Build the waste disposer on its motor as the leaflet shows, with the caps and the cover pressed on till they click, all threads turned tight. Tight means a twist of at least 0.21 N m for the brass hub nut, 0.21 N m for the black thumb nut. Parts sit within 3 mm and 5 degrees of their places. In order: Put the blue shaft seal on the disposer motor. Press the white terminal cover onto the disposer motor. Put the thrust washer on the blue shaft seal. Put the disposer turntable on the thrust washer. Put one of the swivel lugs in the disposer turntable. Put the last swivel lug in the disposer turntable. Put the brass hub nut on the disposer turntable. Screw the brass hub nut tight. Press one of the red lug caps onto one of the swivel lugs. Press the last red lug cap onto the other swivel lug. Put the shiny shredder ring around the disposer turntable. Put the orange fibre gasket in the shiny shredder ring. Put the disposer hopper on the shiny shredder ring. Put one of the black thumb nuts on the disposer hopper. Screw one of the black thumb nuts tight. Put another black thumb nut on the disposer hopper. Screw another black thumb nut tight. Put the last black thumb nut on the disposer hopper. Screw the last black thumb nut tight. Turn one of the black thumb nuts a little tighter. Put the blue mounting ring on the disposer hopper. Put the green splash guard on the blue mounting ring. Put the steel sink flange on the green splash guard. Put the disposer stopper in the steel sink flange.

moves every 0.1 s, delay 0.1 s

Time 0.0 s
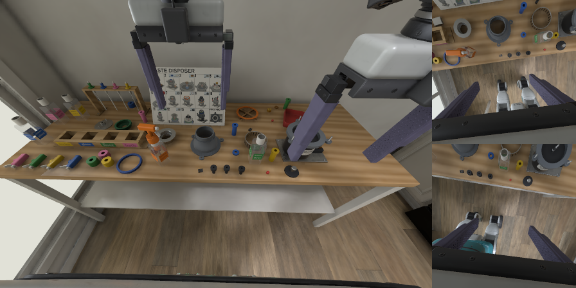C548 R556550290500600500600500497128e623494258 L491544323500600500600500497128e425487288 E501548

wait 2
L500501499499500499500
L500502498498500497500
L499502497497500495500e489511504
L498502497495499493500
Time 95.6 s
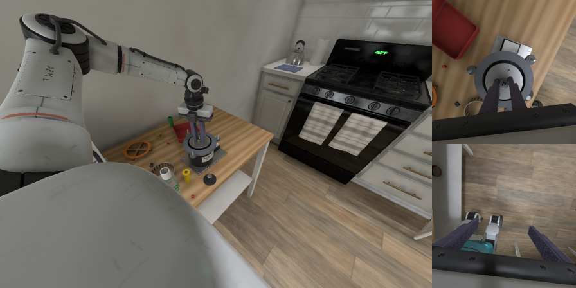C542 R582551237500600500571500429128e608496167 L485606378502600503596499472022e428509335 E545542

hold
hold
hold
L500501500500499500510
hold
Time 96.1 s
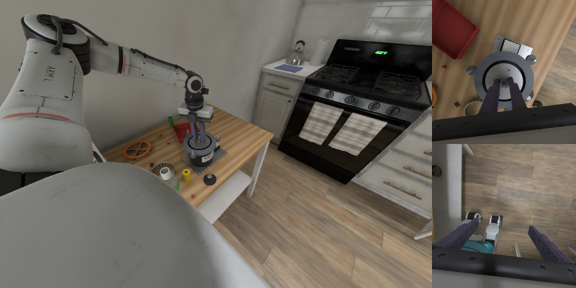C542 R582551237500600500571500429128e608496167 L485606378502600503596499472022e428509336 E545542

hold
hold
L500499500
L500496500
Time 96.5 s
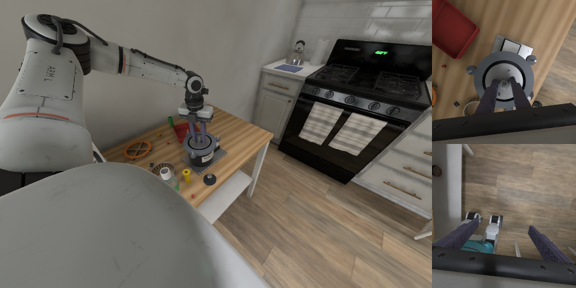C542 R582551237500600500571500429128e608496167 L485607378502600503596499473032e428509336 E545542

L500488500
L500480500
L500478500
L500482499
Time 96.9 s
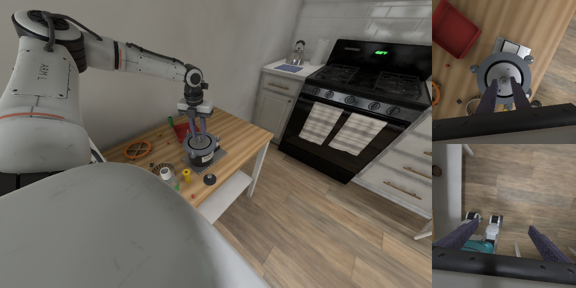C542 R582551237500600500571500429128e608496167 L485600378502600503596499472032e427508335 E545542

L500489500
L500495500
hold
hold
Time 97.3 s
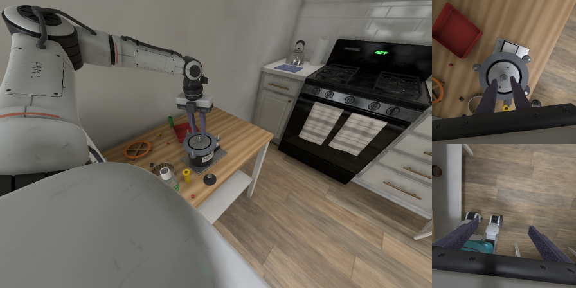C542 R582551237500600500571500429128e608496167 L485596378502600503596499472032e426506334 E545542

hold
Le508488498
Le515477496
Le517475495
Le519476494
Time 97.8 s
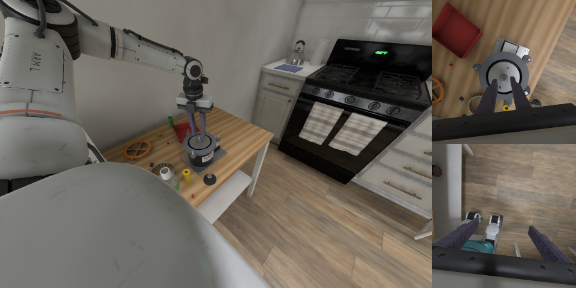C542 R582551237500600500571500429128e608496167 L485596378502600503596499473032e429501333 E545542

Le521477494
Le520480494
hold
hold
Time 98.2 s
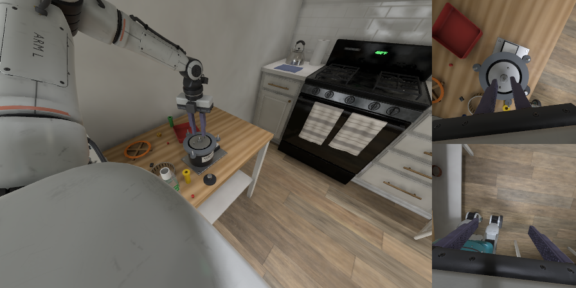C542 R582551237500600500571500429128e608496167 L485596378502600503596499473032e437491330 E545542

hold
L500491500500500500497
L498483499e489500496
L488481498500498500500e481500493
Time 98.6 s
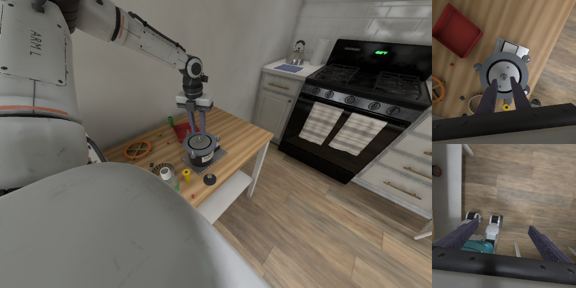C542 R582551237500600500571500429128e608496167 L485593378502600503596499473032e437490329 E545542

L476486496500496501500
L464498493499493501500
L454510491499491501500
L450516490499490500500e471503483
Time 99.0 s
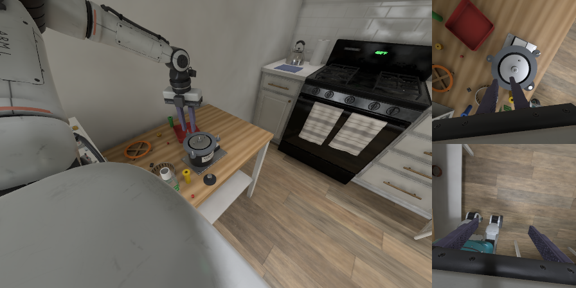C542 R582552237500600500571500429128e608496167 L473590375501600503598499480029e427490325 E545542

L450516490499490500500e476500482
L450515490499491501500e479500483
L450516490499491502500e482499484
L449516490499490501500e486499485
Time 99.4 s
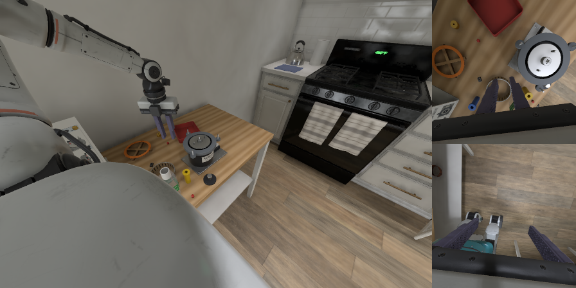C542 R582551237500600500571500429128e608496167 L451597371501600502600499495029e415491317 E545542

L449516490499490501500e488499486
L453518491499491501500e489502490
L459522492499492501500e491505496
L472532494499495501500e495512506
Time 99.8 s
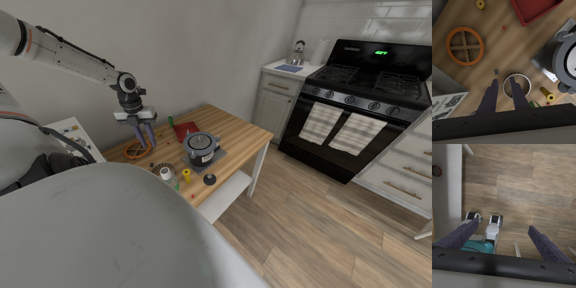C542 R582551237500600500571500429128e608496167 L432603367501600501600499508029e409491311 E545542

L485539497499497501500
L494535499500499501500
L498524500
L500512500
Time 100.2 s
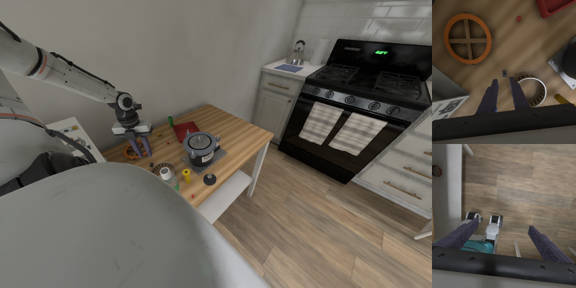C542 R582551237500600500571500429128e609496167 L423620366500600500599500513029e407498315 E545542

hold
hold
hold
L501505500
L501511501500501500500
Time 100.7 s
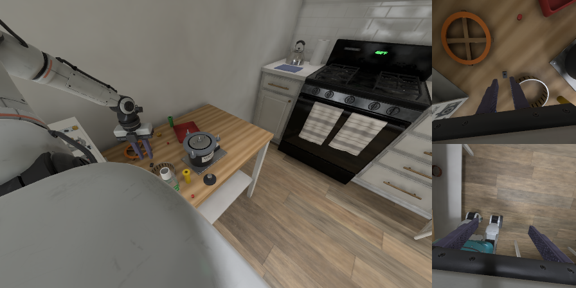C542 R582551237500600500571500429128e608496167 L423622366500600500599500513029e407500316 E545542

L501519501
L502524501500501500500
L502525501500501500500
L501522501
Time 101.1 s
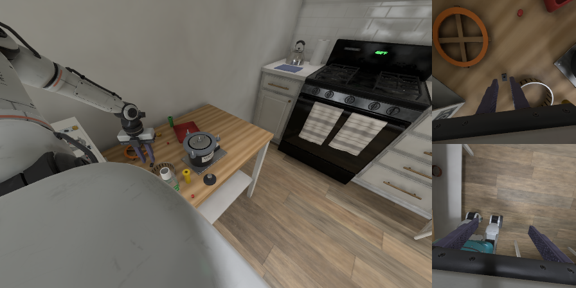C542 R582551237500600500571500429128e608496167 L424629366500600500599500512029e407506319 E545542

L500515501500501500500
L500508500
hold
hold
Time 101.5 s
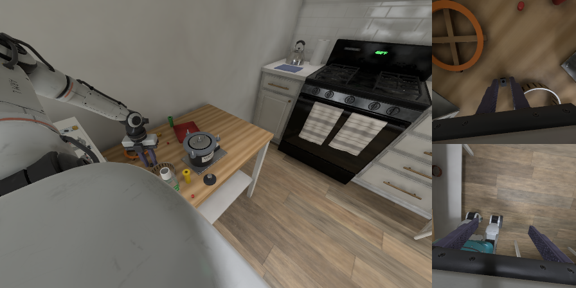C542 R582551237500600500571500429128e608496167 L424636366500600500599500511029e406511322 E545542

hold
hold
L500500501501500500470
hold
hold
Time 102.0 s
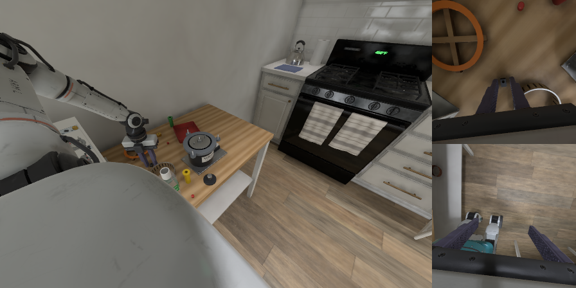C542 R582551237500600500571500429128e608496167 L424637367500600501599500511029e406511322 E545542

hold
hold
hold
L500499500
L500495500
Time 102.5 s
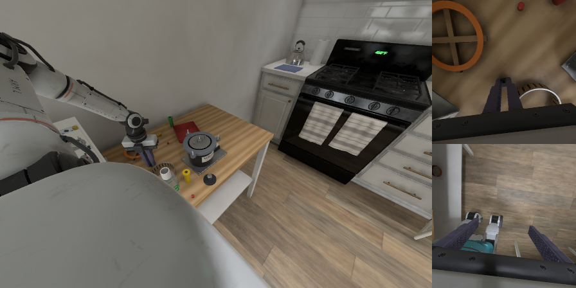C542 R582551237500600500571500429128e608496167 L424636367500600501599500511013e406511322 E545542

L500489499
L500476499
L500463500
L500453500499500500500e503470483
